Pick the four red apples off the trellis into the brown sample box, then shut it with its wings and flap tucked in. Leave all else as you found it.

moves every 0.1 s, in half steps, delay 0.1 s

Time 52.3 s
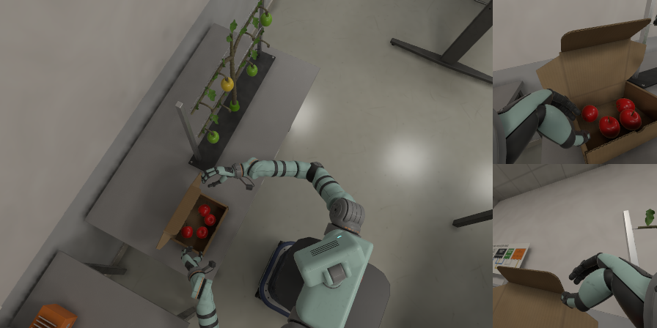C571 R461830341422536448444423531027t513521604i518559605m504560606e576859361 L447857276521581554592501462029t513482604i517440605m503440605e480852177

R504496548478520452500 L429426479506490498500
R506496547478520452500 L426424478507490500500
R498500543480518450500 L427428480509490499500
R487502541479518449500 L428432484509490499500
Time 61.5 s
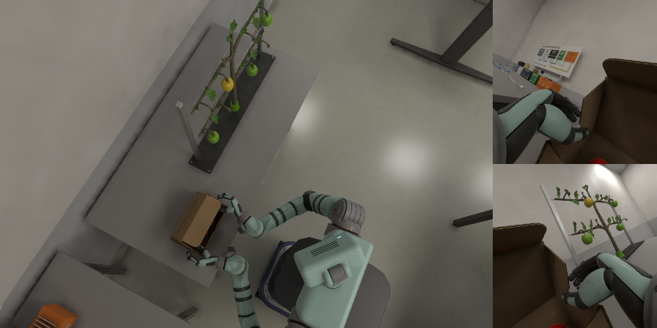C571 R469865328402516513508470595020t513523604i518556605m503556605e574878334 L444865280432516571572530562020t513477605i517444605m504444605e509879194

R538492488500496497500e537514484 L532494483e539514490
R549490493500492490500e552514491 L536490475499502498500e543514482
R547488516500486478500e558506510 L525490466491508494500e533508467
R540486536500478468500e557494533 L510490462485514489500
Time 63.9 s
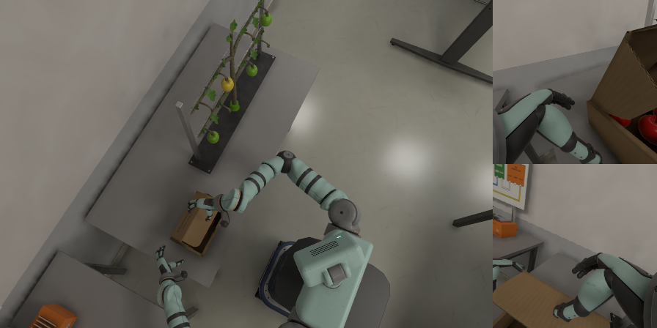C571 R453828306468589467412484544060t512503604i518575606m503576605e539822361 L422870274530580552581507442080t513510603i517411604m504410606e467815177

R463502423516504484500 L478504513489524495500
R479500449510504490500 L490502510493514497500
R494496477 L500498507496506501500
R502496496 L505494504498502501500
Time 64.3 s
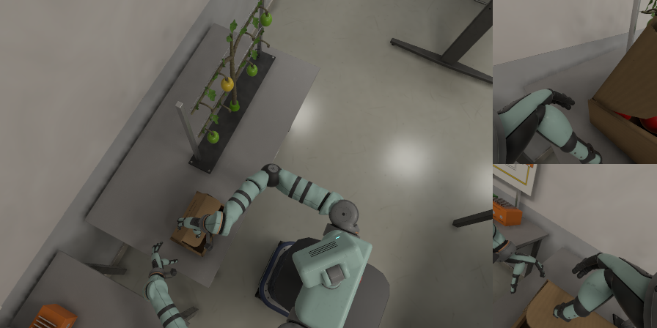C571 R445829292477595477411490545060t512503604i518575606m503576605e524814344 L418872276541582541571500430080t513510603i517411604m504410606e465822188

hold
hold
R502498499
hold
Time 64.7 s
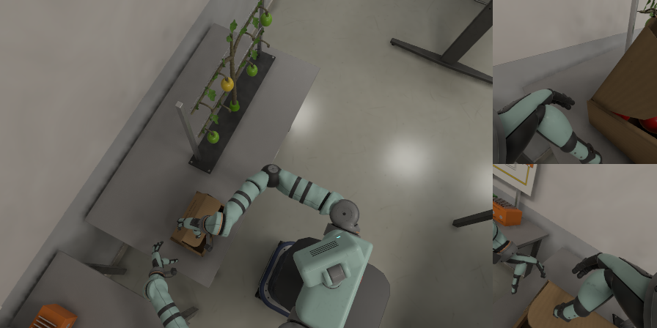C571 R445829292477595477411489545060t512503604i518575606m503576605e524814344 L418872276541582541571500429080t513510603i517411604m504410606e465822188

L503496500
hold
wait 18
R503498500 L509500509
R503502500 L513506518
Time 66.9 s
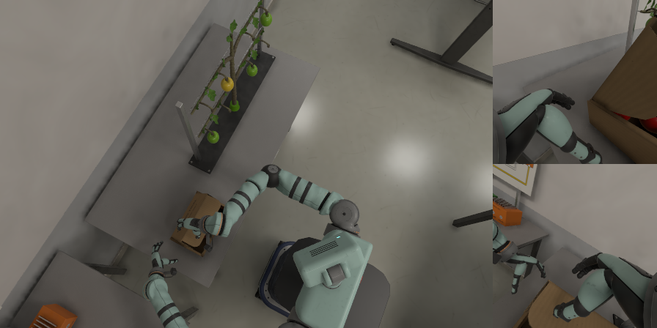C571 R445829291477595477411489545060t512503604i518575606m503576605e524814344 L418872276540582541571500429080t513510603i517411604m504410606e465822188

R501508502502500499500 L519512531
R500510503 L526516541
R500512503 L530514535
R501512502502500499500 L528508527
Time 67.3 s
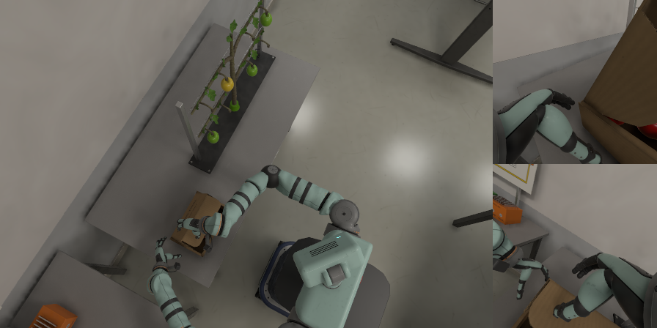C571 R444831292477595478411489545060t512503604i518575606m503576605e524815343 L422875284541582541571500429080t513510603i517411604m504410606e465824192

R501508502 L521502517
R501504502 L515498507
R503506500
R504508499
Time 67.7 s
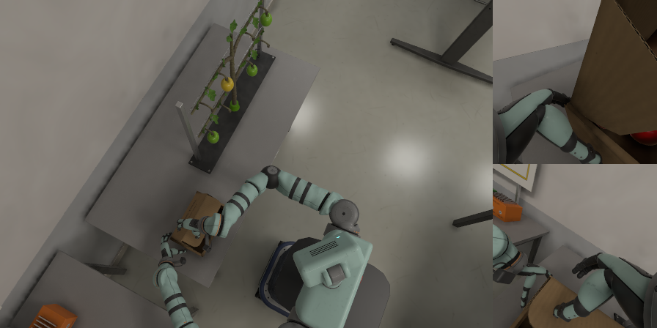C571 R444833292478595479411490545060t512503604i518575606m503576605e524816343 L426877287540582541571500429080t513510603i517411604m504410606e465824193

R507514500502502499500
R507522500504502499500
R506526498504500499500
R506528498
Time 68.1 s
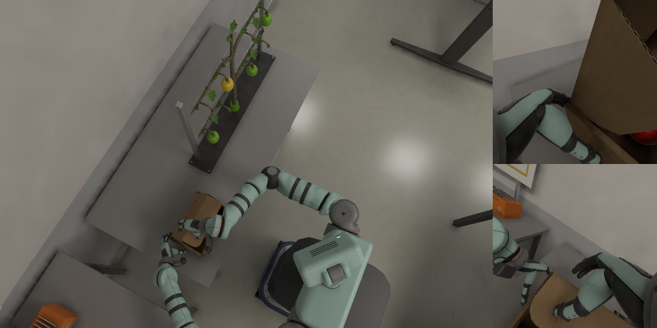C571 R445837292478596480412489546060t513503604i518575606m503576605e525818343 L426877287540582541571500429080t513510603i517411604m504410606e465824193

R508528497502500499500
R509528496
R509528496
R509528499
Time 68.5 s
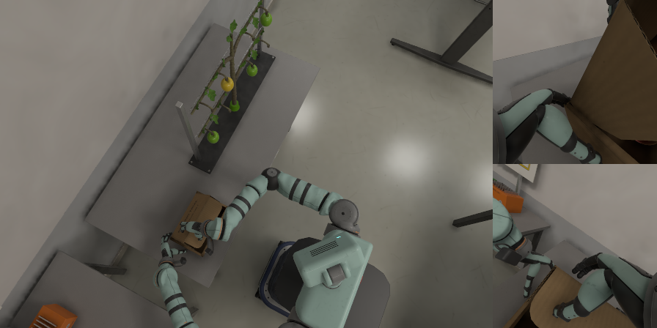C571 R446844291479596482411489545061t513502604i518575606m503576605e525822343 L426877287540582541571500429080t513510603i517411604m504410606e465824193

R507528500t500501501
R504530499501500502500
R503530500503500505500t499502501
R503528500503500508500t499503500
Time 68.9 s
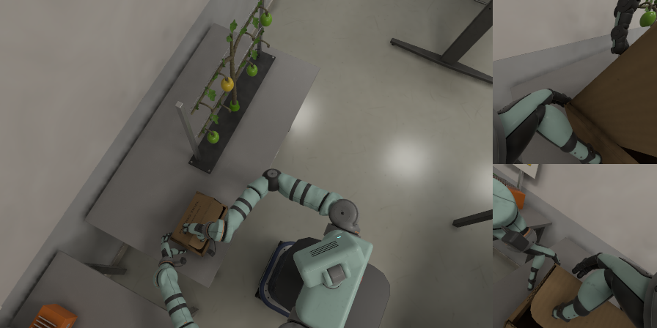C571 R447851291479596482412489545062t513501605i518575606m503576605e526826343 L426876286540582541571500429080t513510603i517411604m504410606e465824193

R503528500503500508500
R501526502504500509500t500506500i500496500m500497500
R501520502503500508500
R501514502503500505500t500507501i500496500m500496500 Li501501500
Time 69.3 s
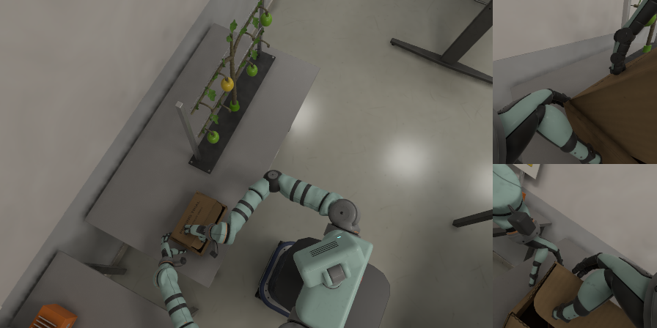C571 R447858291473595485412482545061t513501604i518574605m503577605e528831343 L426876286540582541571500430080t513510603i517410604m504410606e465824193

hold
L503498500
Rt500507500
hold
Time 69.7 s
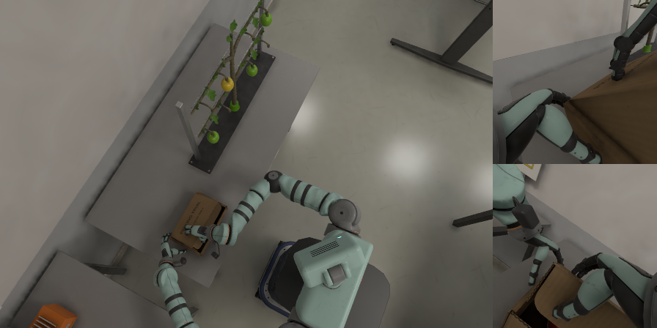C571 R447859291471595486413480544060t513502605i518572605m503576605e529832343 L426877286540582541571500430080t513510603i518411604m504410606e465824193

Li500501500
Li500503501
Rt500505500i500499500 Li500504501
R501502502t500504500i499500500 Li500506502
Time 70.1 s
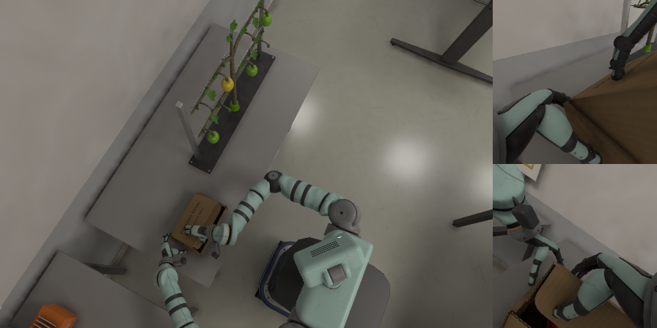C571 R447859291471595486413479544059t513502605i518572605m503576605e529832343 L426877286540582541571500430080t513510603i518412604m504410606e465824193

Rt500503500i500501500m500498500 Li500507502
Rt500502501i500502500m500498501 Li500508502
Li500508502
Rt501502500 Li500509502
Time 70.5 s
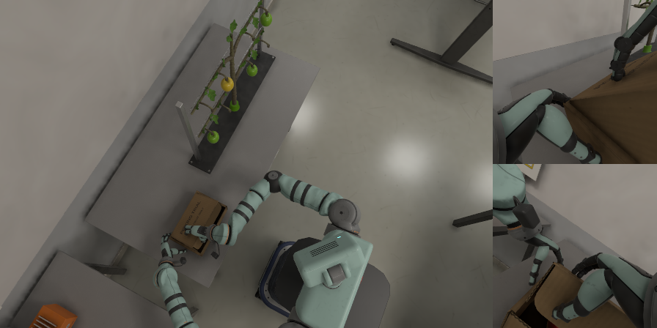C571 R447859291471595486413480544062t513500605i518574605m504576605e529832343 L425877287540582541571500430080t513510603i518415605m504410606e465824193

Rt501507500i500498500 Li499509502
Rt501509500i500496500m499497500 Li499509502
Li500509502
Li500509502
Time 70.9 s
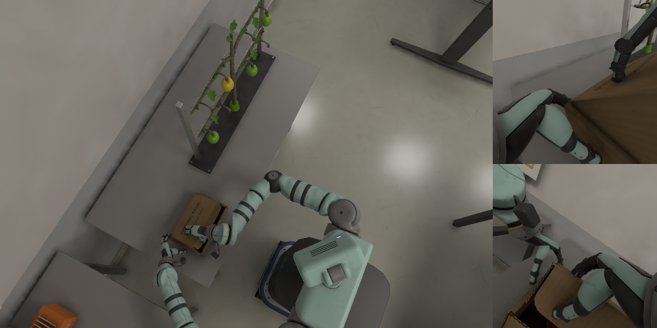C571 R447859291471595486413480544060t513501604i518572605m503576605e529832343 L425876287540582541571500430080t513510603i517418606m504410606e465824193

Rm500497500
Ri500499500
Rt501505501
Rt501504501i500501500m500498500
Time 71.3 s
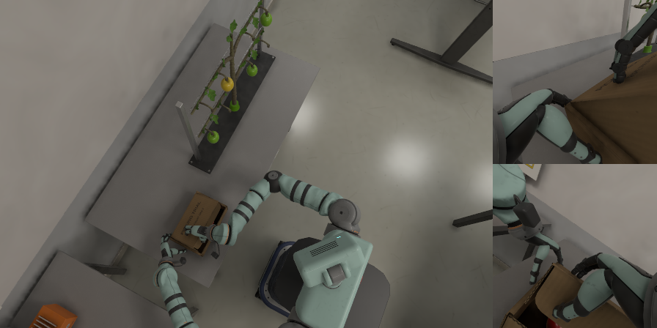C571 R447859291471595486413480544059t513502604i518572605m504575605e529832343 L425876287540582541571500430080t513510603i517419606m504410606e465824193

Rt501503500 Li500506501
R501500502t501502500i500502500m499499500
R501504502501500504500
R503510500504500509500 Li500505501
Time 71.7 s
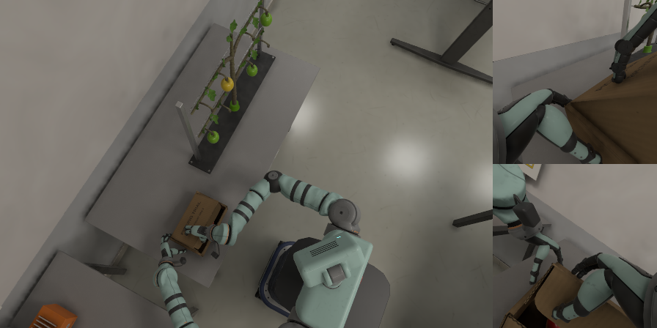C571 R447860291470594486413479544062t513500604i518573605m503575605e529833343 L425876287540582541571500430080t513510603i517419606m504410606e465824193

R506518501508500514500
R509524499510500518500t500502500m500499500
R514522495t500501500m500499500e507516500 Li500505501
R515518494502502499500t499500500m500501500
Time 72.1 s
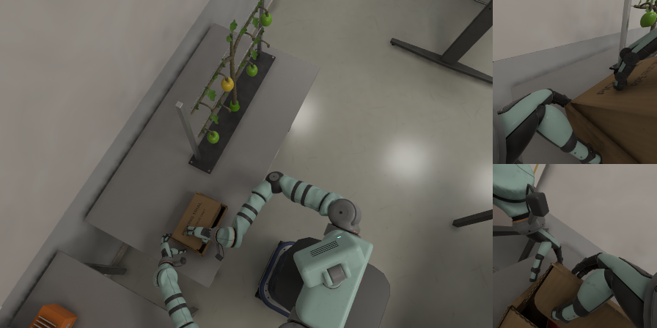C571 R448863290461592491415468542064t514499604i518574605m503576605e531836343 L425876287540582541571500430080t513510603i517418606m504410606e465824193

R515514494496502483500t500499500i500501500 Li501504500
R513514494492502471500t500499500i500501500m500499500
R509516496492502467500t500498500i500502500m500499500 Li500503500
R508514497493502469500t500495500i500508500m500503501
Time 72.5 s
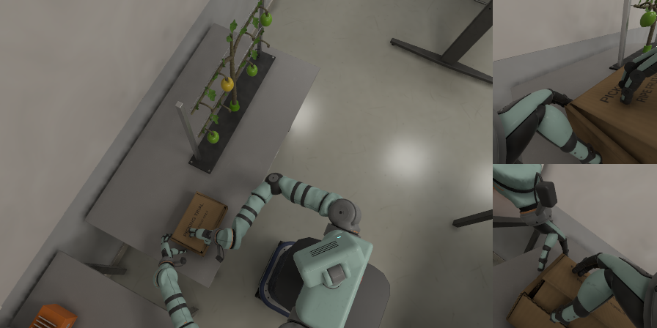C571 R451867289474596489412481544069t514497604i518576605m503581604e530837342 L426877287540582541571500430080t513510603i518421606m504410606e465824193

R506510498496502476500i500508500m500505501 Li500502501
R504508499497500485500t499499500m499505501 Li500502501
Li500501500
R503500500
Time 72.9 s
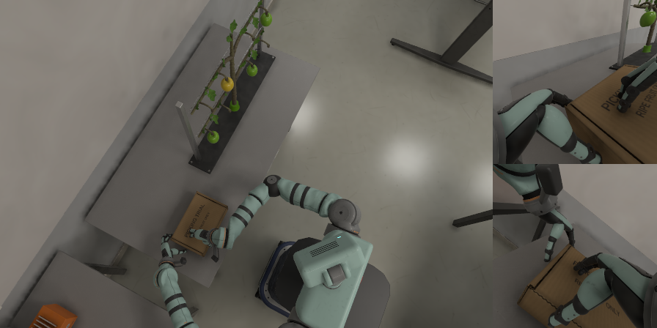C571 R452870288489598486411496545078t513493604i518584605m503585605e528835340 L426876286540582541571500430080t513510603i518421607m504410606e465824193

hold
R501500502
hold
hold
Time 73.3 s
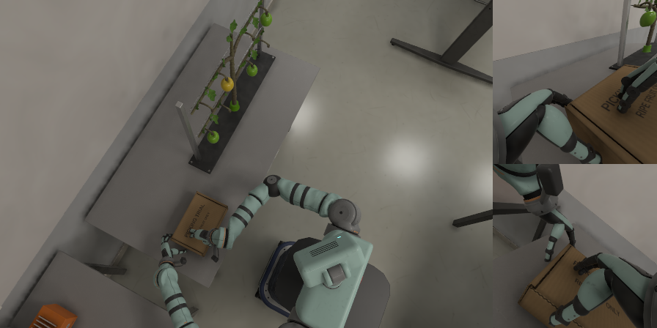C571 R452870288489598486411496545078t513494604i518584605m503585605e528835339 L426877286540582541571500430080t513510603i518421606m504410606e465824193

R501502502m500502501 Li499502501
hold
R501504502
R501506502 Li500501500
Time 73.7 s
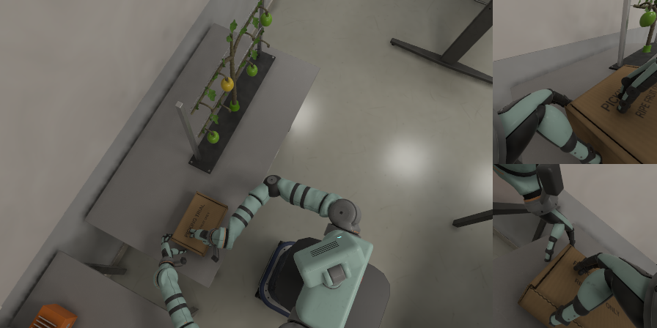C571 R452869288488598487411495545078t513494604i518584605m503585606e528835339 L426876286540582541571500430080t513510603i517421607m504410606e465824193

R501508502
Rm500501500 Li501500500
Li501499500
hold
hold
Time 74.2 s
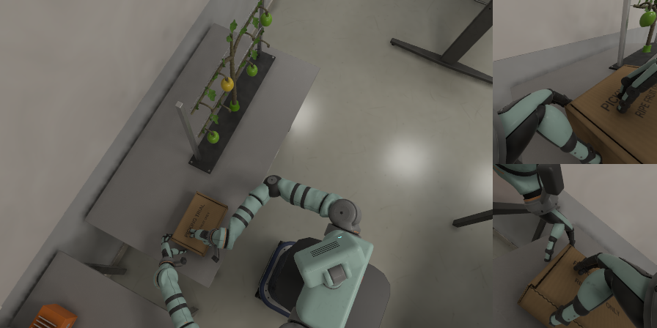C571 R452870288488598487411495545078t512494604i518584605m504585605e528836339 L426877286540582541571500430080t513510603i518419606m504410606e465824193

Li500494499
Li500492498
R501502502 L500496500
R501494502 L497492495
R502480503m499501501 L491484487
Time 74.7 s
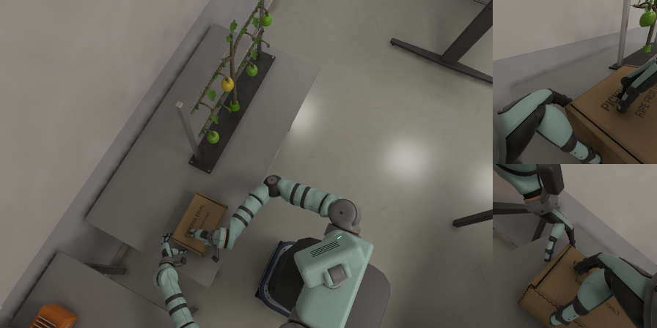C571 R452870288488598487411495545078t512494604i518584605m504585605e528836339 L426876286540582541571500429080t513510603i518412605m504410606e465824193

R509458509497500500500e498478514 L485476479
R525444519492502503500m500499500e511476534 L488468469500496500500
R547442540483504507500 L504460456502488499500
R570448561475504510500 L523452445503480498500e506446432
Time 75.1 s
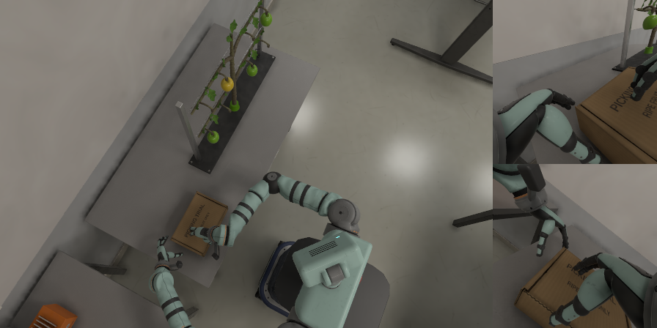C571 R455861291487598482411496546078t512494604i518584605m503586606e532832347 L422871281540582542573500431080t513510603i518411604m504410606e465819186

R587454579470504513500 L541448437505472497500
R593456584469506515500 L552446432507466495500
R592458582469506512500 L555446432507466495500
R580464573474506511500 L552452442507472495500
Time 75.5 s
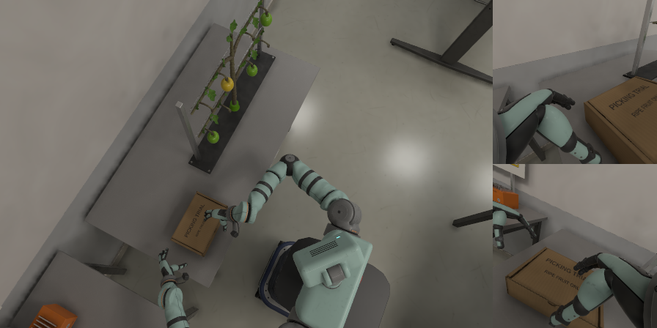C571 R473851308475589462414498551078t512494604i518584605m503585605e556834368 L430860266530579554587501450080t513510603i518411604m504410606e471800167

R557474553480504509500 L540466460504480495500
R533486530488502504500 L524480476502488496500
R514494512496500501500
hold
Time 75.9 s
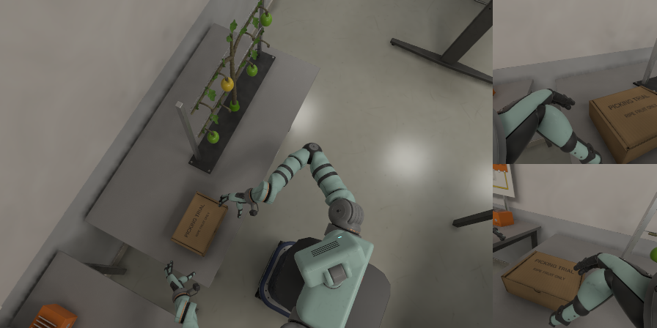C571 R484846317470582452415500553078t512494604i518584605m503585605e569833375 L437854258524577560593500462080t513510603i518411604m504410606e476797159

L503498500500500500500
hold
hold
hold
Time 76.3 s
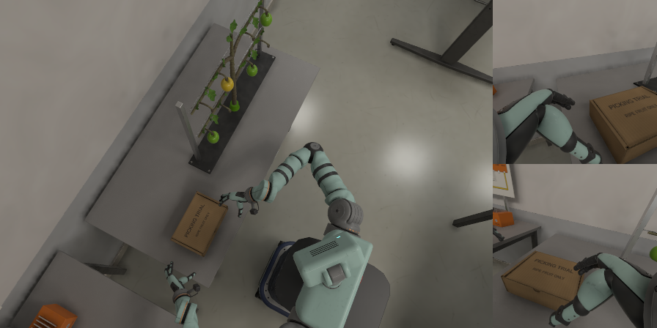C571 R484846317470582452415500553078t512494604i518584605m503585605e569833375 L437854258524577560593500463080t513510603i518411604m504410606e476797159

hold
R501498502
L503498500
R503498500
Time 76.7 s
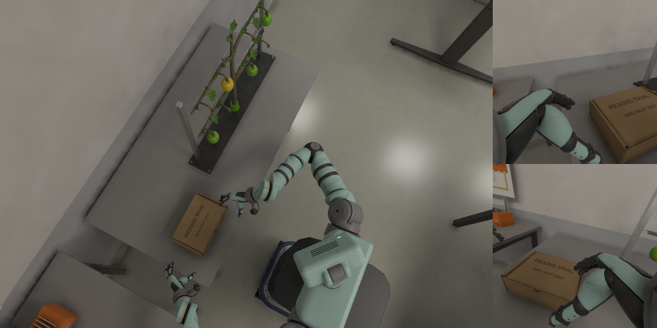C571 R484846317470582452415500553078t512494604i518584605m503585605e569833375 L437854258524577560593500462080t513510603i518411604m504410606e476797159

hold
L503498500
hold
hold
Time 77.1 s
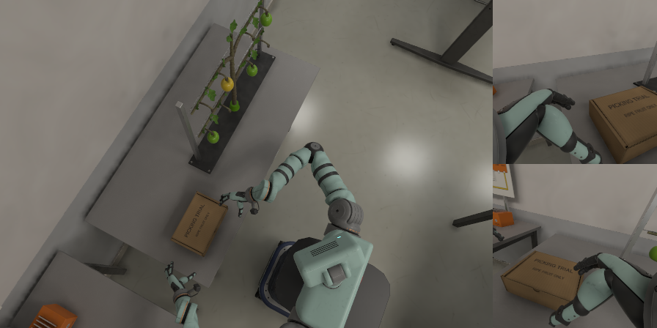C571 R484846317470582452415500553078t512494604i518584605m503585605e570833375 L437854259524577560593500462080t513510603i518411604m504410606e476797159

hold
hold
hold
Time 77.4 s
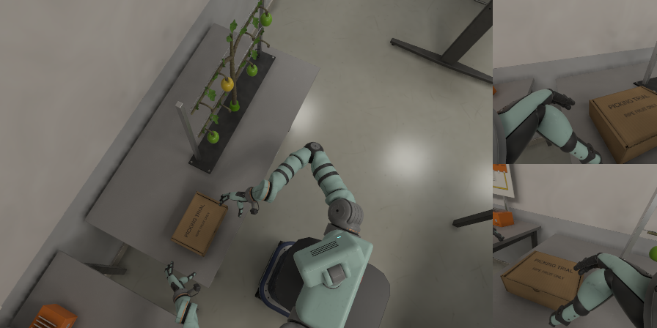C571 R484846317470582452415500553078t512494604i518584605m503585605e570833375 L437854259524577560593500462080t513510603i518411604m504410606e476797159

hold
hold
hold
hold
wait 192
done
